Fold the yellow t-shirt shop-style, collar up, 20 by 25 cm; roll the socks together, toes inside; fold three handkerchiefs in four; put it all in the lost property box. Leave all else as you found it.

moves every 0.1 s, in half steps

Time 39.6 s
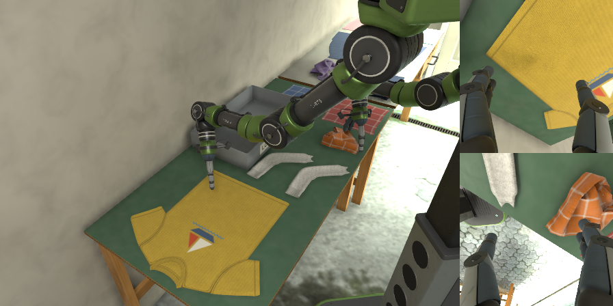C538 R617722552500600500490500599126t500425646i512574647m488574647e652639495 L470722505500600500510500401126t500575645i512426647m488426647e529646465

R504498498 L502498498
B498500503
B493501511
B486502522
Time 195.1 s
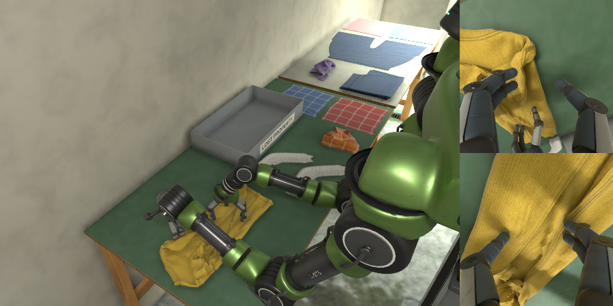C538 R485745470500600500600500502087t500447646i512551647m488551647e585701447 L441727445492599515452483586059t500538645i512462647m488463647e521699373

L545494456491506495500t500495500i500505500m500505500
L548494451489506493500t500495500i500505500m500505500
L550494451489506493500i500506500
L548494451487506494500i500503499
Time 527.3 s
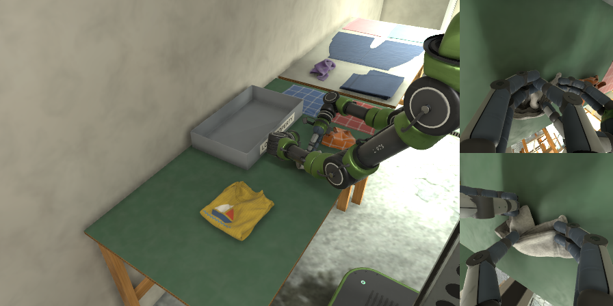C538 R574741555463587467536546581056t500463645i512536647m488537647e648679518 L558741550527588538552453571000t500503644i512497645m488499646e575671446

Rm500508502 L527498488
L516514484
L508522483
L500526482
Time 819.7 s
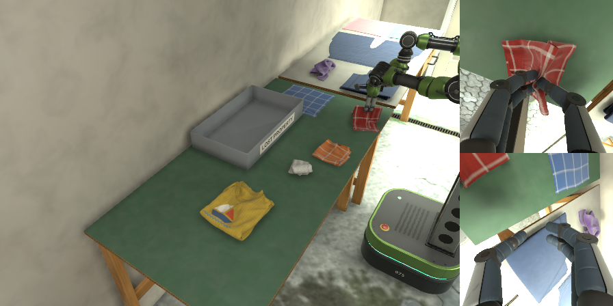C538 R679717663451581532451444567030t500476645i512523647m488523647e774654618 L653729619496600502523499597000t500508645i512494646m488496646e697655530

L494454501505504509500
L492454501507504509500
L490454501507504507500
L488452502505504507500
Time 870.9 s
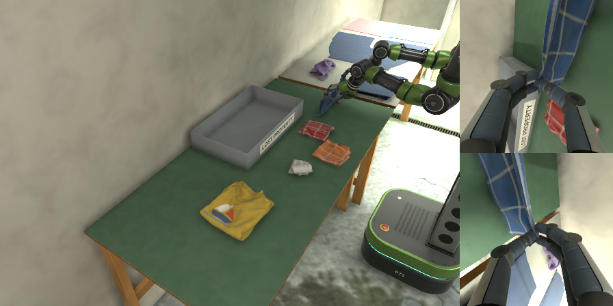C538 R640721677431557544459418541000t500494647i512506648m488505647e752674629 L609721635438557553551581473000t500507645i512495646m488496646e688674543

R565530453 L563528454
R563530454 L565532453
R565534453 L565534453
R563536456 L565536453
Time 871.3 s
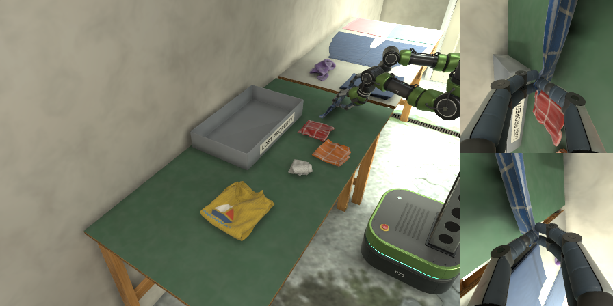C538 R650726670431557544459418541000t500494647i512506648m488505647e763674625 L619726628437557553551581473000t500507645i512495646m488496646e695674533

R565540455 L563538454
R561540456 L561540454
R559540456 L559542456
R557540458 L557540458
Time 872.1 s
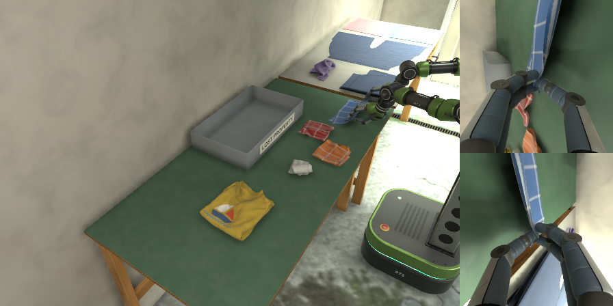C538 R668739656431557544459418541000t500494647i512506648m488505647e782671622 L637739614437557553551581473000t500507645i512495646m488496646e704671517

R541522471 L539522471
R535518475 L535520473
R528512480 L528514480
R522508485 L522508485
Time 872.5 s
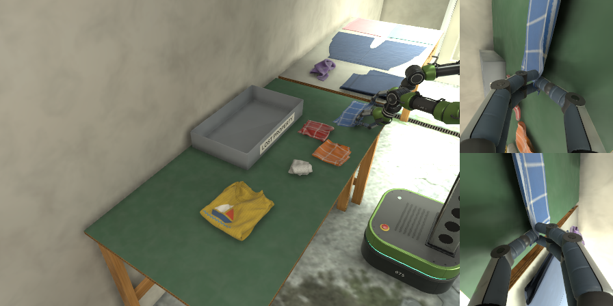C538 R674742652431557544459418541000t500494647i512506648m488505647e787670623 L643742610437557553551581473000t500507645i512495646m488496646e705670511

hold
L505500495
hold
hold
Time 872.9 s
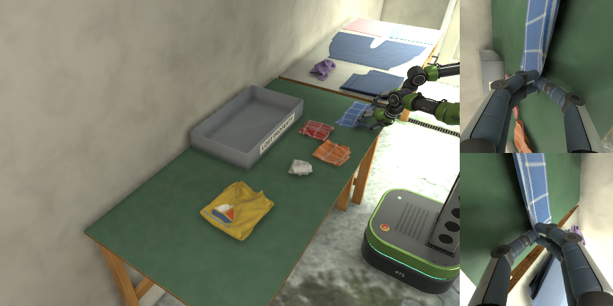C538 R676742651431557544459418541000t500494647i512506648m488505647e788669623 L644743609438557553551582473000t500507645i512495646m488496646e705669510

hold
R504502498 L504502498
R507504495 L507506495
R511506493 L509508493
R511506493 L511508493
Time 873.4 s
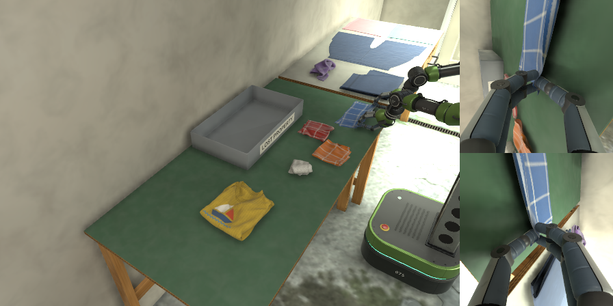C538 R677743650431557544459418541000t500494647i512506648m488505647e789669623 L645744608438557553551581473000t500507645i512495646m488496646e705669509

hold
hold
L502500498
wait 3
L500500500
Rt500518491 Lt500486493i500511495m500511495
Rt500510494i500492496m500494497 Lt500492496i500505497m500504498
R500498500t500496497i500505498m500506499 L498496500t500505499i500493499m500493500
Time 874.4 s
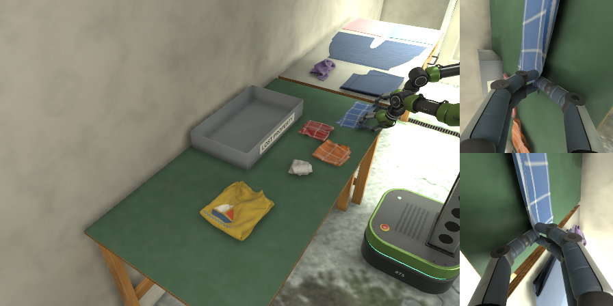C538 R677744650431557544459418541000t500494647i512506647m488505647e790669623 L646744608438557553551581473000t500508645i512495646m488496646e705669509

R498496502t500486499i500513499m500515500 L498494500t500513500i500486500m500485500
R498494502t500484500i500515500m500516501 L496492502t500515501i500484501m500483501
R496492502m500513501 L496492502i500488501
R496492502t500494500m500505500 L496492502t500505501i500495501m500494501
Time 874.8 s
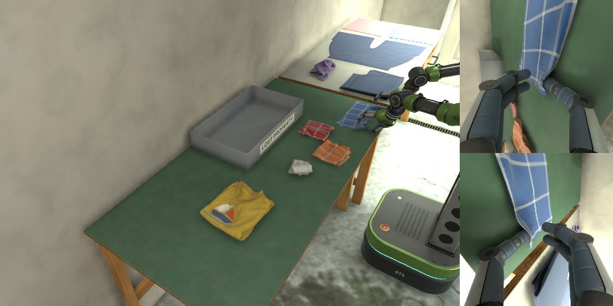C538 R677743650431557544459418541022t500480646i512519647m488519647e789669623 L646743608438557553551581473023t500520645i512481647m488481646e705669509

R497492504t500499500i500502500 L496494502i500499500
R497492504 L496494502
L496492502
R498494502 L496492501t500499500
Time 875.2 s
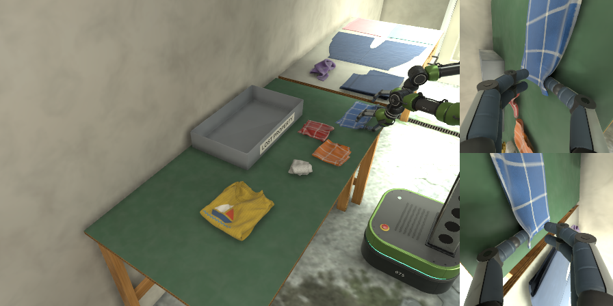C538 R676742651431557544459418541025t500478646i512521647m488520646e789669623 L645742608438557553551581473026t500522646i512480647m488479647e705669509

hold
hold
R505498495 L507500495
R513498490 L513500490
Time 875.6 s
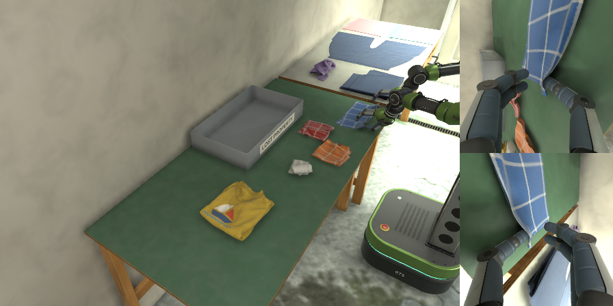C538 R676741651431557544459418541025t500479646i512521647m488520646e789669623 L645742608438557553551581473025t500521646i512480647m488479647e705669509

R520498485 L520498485
R524498483 L522498483
R526496483 L526496481
R528494480 L528492480
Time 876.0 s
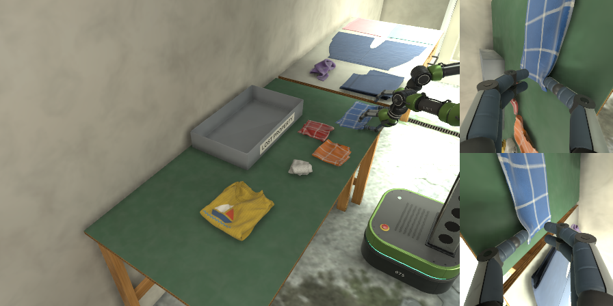C538 R680741648431557544459418541025t500479646i512521647m488520646e793668624 L648741606438557553551582473025t500521646i512480647m488479647e706668506

R524484483 L526484483
R520474485498500500500 L521474487502500498500
R514464496496504497500 L512466496501494492500
R507460505491506495500 L501460506500488484500
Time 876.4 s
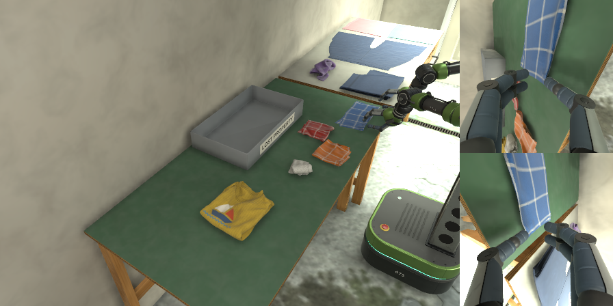C538 R683738646431557544459419542025t500479646i512521647m488520646e797666625 L651738603438558553552581473025t500521646i512480647m488479647e705666501

R504458514487510492500 L496458513499482478500
R502460518485510492500 L492458517499480474500
R501462520485512490500 L492460519501480474500
R501462520485512490500 L492464519500480472500
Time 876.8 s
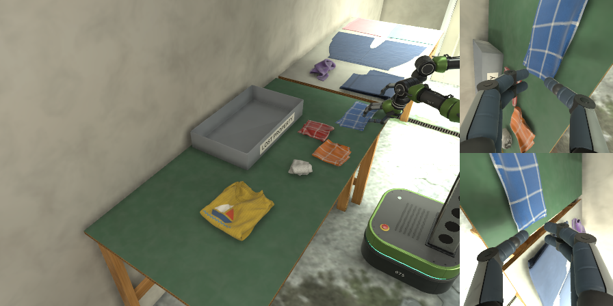C538 R684732648435563543458423549025t500479646i512521647m488520646e796666621 L651732605440565547563574478025t500521646i512480647m488479647e706668505

R498464518485512490500 L492468519501480474500
R500466518485512490500 L492472519499480474500
R500470518485512490500 L492478519499480474500
R502474518485512492500 L494486519499480474500
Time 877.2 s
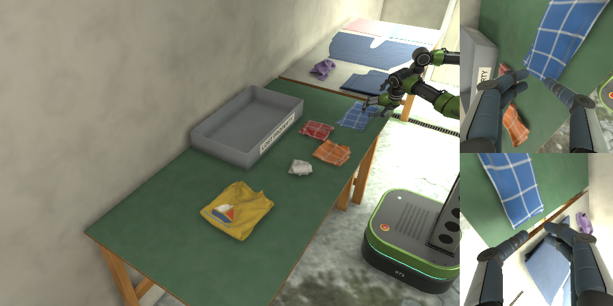C538 R684727651442570541458431558025t500479646i512521647m488520646e792668618 L650727608446573541576564486025t500521646i512480647m488479647e705670512

R500476518483516496500 L495492521501476474500
R502478518482522500500 L495496521503474475500
R502478518480526505500 L497498523503470477500
R502478518481528507500 L497498523503470477500
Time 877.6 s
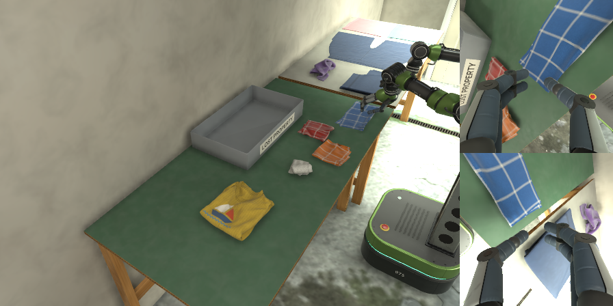C538 R684722654448576540464438570025t500479646i512521647m488520646e788669616 L649726612452581534586551499025t500521646i512480647m488479647e703672519

R502480516479528507500 L497498523503468477500
R502480516479528507500 L497498523503470477500
R502482518479528507500 L497500523503468477500
R504482518479528507500 L497498525503470477500
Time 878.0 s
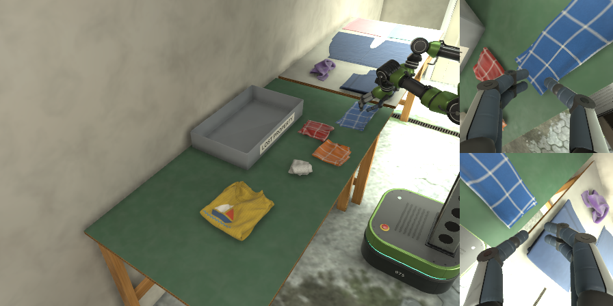C538 R685719657451578538478446582025t500479646i512521647m488520646e786669613 L648726616458587527591539515025t500521646i512480647m488479647e700673524

R504484518479526507500 L499500524503468477500
R504484516479528507500 L499500524505470479500
R502486516479528507500 L499500524505468479500
R502486516479528507500 L499500526505470477500
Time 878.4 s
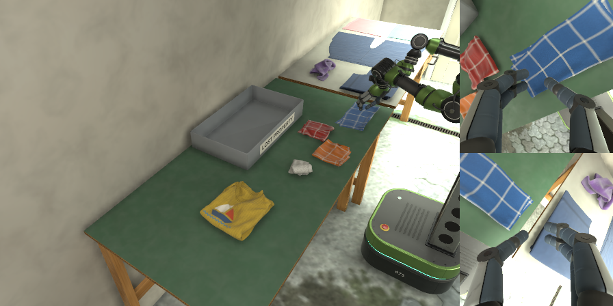C538 R685717660454581536493456590025t500479646i512521647m488520646e784669611 L648727620465591522591528532025t500521646i512480647m488479647e698674529

R504488516479528507500 L499500526503470477500
R504490518479528507500 L500502528503470477500
R504492518481528507500 L500502528503468477500
R504494516481526507500 L501502526503470479500
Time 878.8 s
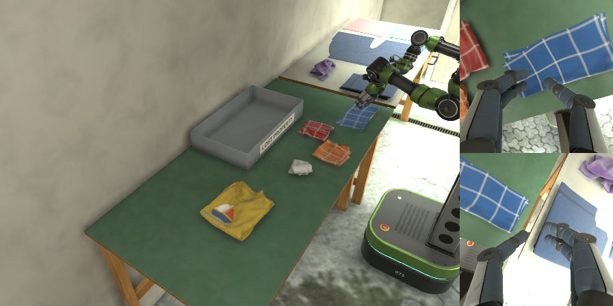C538 R686715663456584533509468594025t500479646i512521647m488520646e781670609 L648727624473595518587516548025t500521646i512480647m488479647e695674533

R503496510486518504500 L500502518502478486500
hold
hold
hold
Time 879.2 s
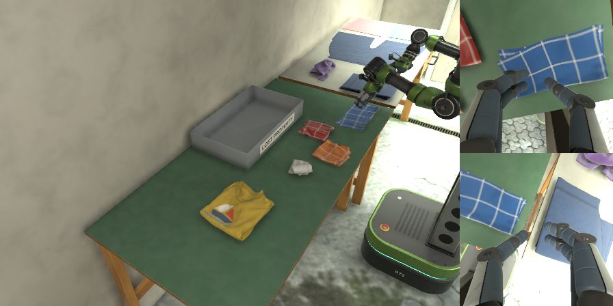C538 R686715664457585532517473595025t500479646i512521647m488520646e780670609 L648727626478596516582510556025t500521646i512480647m488479647e693674536

hold
hold
R480504482494508497500t500496500i500504500m500504500 L493490477503504506500
R457508465487514492500t500491500i500508500m500509500 L484482454503510510500
R437510452482518488500t500492500 L477476434504512514500
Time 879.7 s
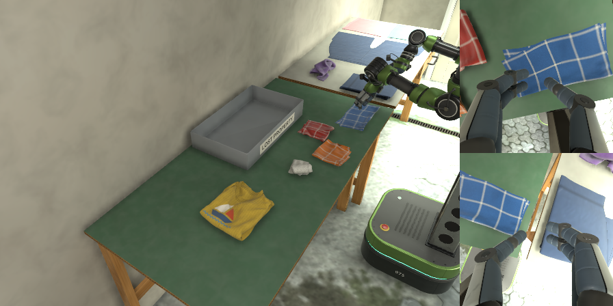C538 R682716661461587530521477595035t500473646i512525647m488525646e779671611 L647726623475595518584512554025t500521646i512480647m488479647e695674534

R433512446480520486500 L475474429504514516500
R435514448480520486500 L477474430504514518500
R439516449480522488500 L477476430504514518500
R443518453480522488500 L481478430504514518500
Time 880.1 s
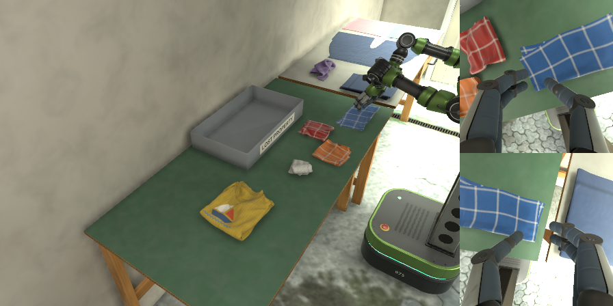C538 R672719653471593524531485594042t500470646i512529647m488529646e772673620 L642722612468592523586518547025t500521646i512480647m488479647e701673527

R446518457480522488500 L481480432504514518500
R450520460480520486500 L483482434504514518500
R453520464478520487500 L483482434504514518500
R457522467478520487500 L486486435504514518500
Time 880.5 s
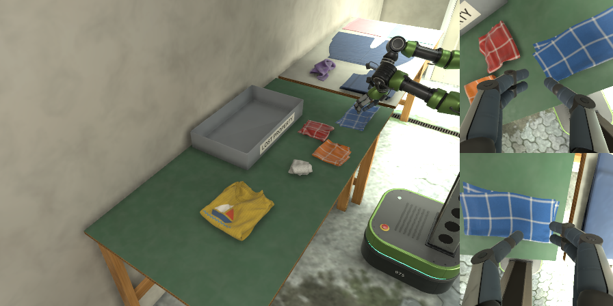C538 R663722646481597516541493591042t500470646i512529647m488529646e764674625 L639719601462588528588525541025t500521646i512480647m488479647e709672523

R462524469480520488500 L488488435504514518500
R466524472485518490500 L490488437505514520500
R468526474489514491500 L492490439503514524500
R471526476491512491500 L494492438503514526500
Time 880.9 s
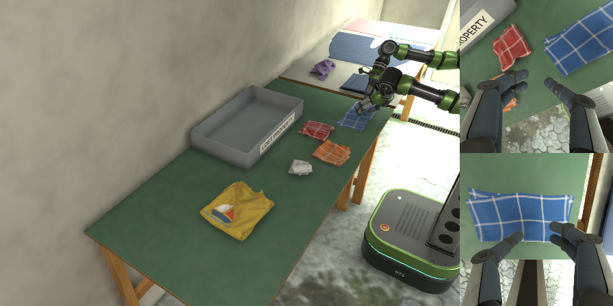C538 R658726642488599509550498587042t500470646i512529647m488529646e756674627 L637717591455582534588534534025t500521646i512480647m488479647e719669521

R473530477491510491500 L494492440503512526500
R473532479491510491500 L497494448503510522500
R477532481491510491500 L500496466
R484522486 L502498482499504508500
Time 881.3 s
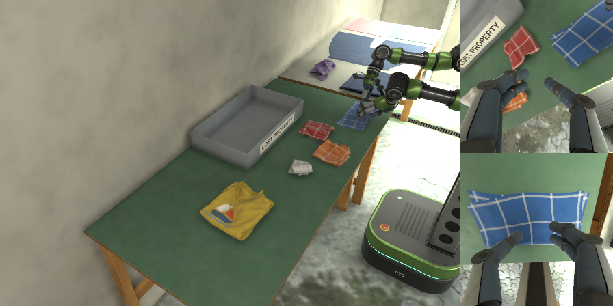C538 R653732639494600505554499584042t500470646i512529647m488529646e750674629 L636716583448576538585543530025t500521646i512480647m488479647e728666522

L501498494
hold
hold
R502500500
hold
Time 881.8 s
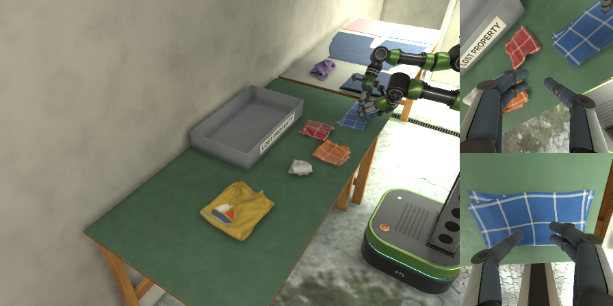C538 R653733638495600504555500583042t500470646i512529647m488529646e749674629 L636716583448576538585544530025t500521646i512480647m488479647e729665521

R498508498500502498500
R493520495498504496500
R489532489497504494500
R489536489495506495500
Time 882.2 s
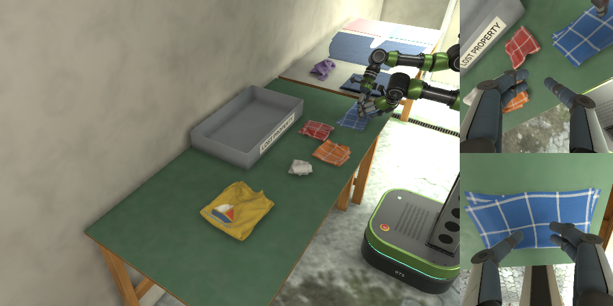C538 R651736637497600503557499582042t500470646i512529647m488529646e747674629 L636716583448576538585544530025t500521646i512480647m488479647e729665521

R489536489495506495500
R493532493495506495500
R495530495496506497500
R499526496
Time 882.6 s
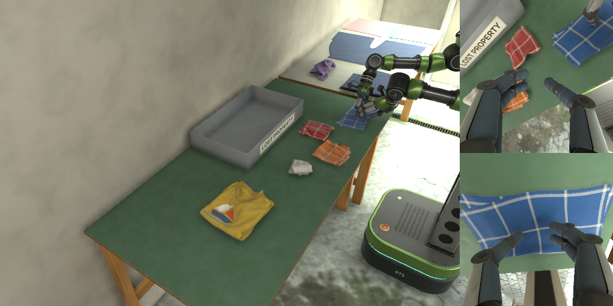C538 R650742636500600500559500580042t500470646i512529647m488529646e744673630 L636716583448576538585544530025t500521646i512480647m488479647e729665521

R500524498
R502522500500500500500
R502520500
R502516500
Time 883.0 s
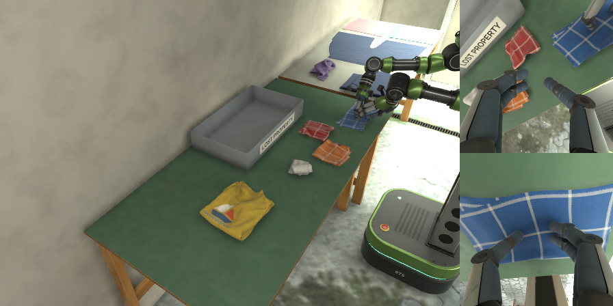C538 R650745636500600500560500580042t500470646i512529647m488529646e743673630 L636716583448576538585544530025t500521646i512480647m488479647e729665521

R502512498
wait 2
R502504500
Rt500499500
Rm500499500
Rt500504500i500496500m500496500
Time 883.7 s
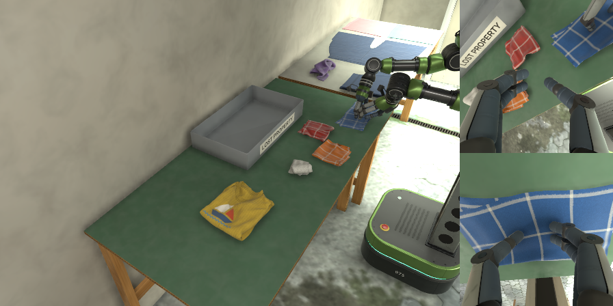C538 R650746636500600500560500580042t500470645i512529646m488529646e743673630 L636716583448576538585544530025t500521646i512480647m488479647e729665521

Ri500495500
R502506500m500496500
Rt500505500i500495500m500496500
Ri500495500m500496500
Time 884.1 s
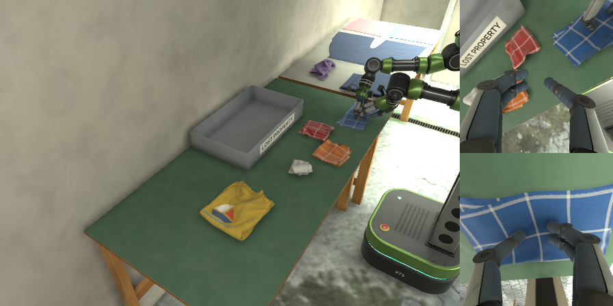C538 R649746636500600500560500580034t500474645i512525646m488526646e742673630 L636716583448576538585544530025t500521646i512480647m488479647e729665521

Rt500504500m500496500
Rt500504500i500496500m500496500
Rt500504500i500496500m500496500
Rt500504500i500496500m500496500
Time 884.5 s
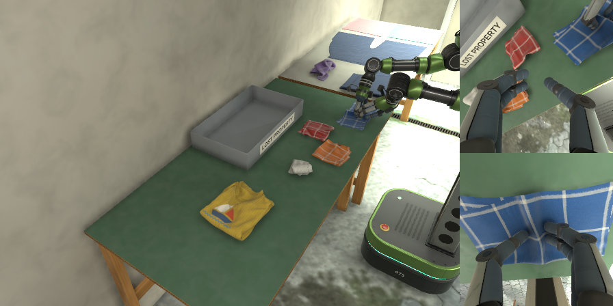C538 R649746636500600500560500580025t500479645i512520646m488521646e742673630 L636716583448576538585544530025t500521646i512480647m488479647e729665521

Rt500504500i500496500m500496500
Rt500504501i500496501m500496501
Ri500496501
Rt500504500i500496500m500496500
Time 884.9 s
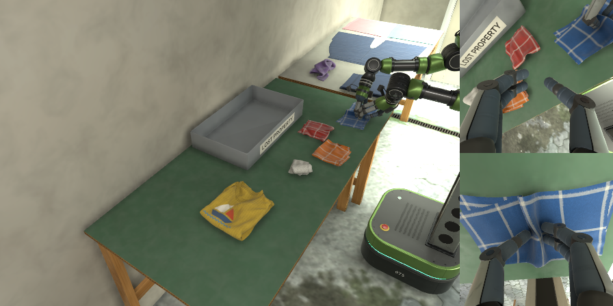C538 R649746636500600500560500580018t500482645i512516647m488518646e742673630 L636716583448576538585544530025t500521646i512480647m488479647e729665521

Rt500505500i500495500m500495500
Rt500505500i500495500m500495500
Rt500504500i500495500m500495500
Rt500504500i500495500m500495500
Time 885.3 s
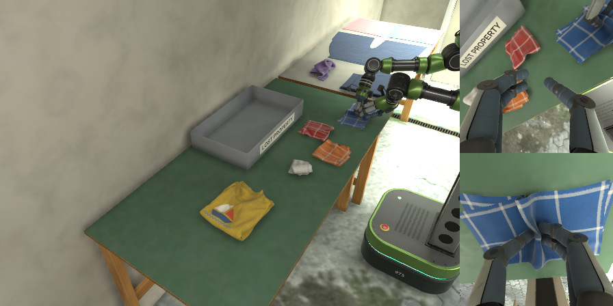C538 R649746636500600500560500580007t500488645i512511647m488512646e742673630 L636716583448576538585544530025t500521646i512480647m488479647e729665521

Rt500505500i500495500m500495500
Ri500495500m500495500
Rt500504500i500495500m500495500
Rt500504500i500495500m500495500
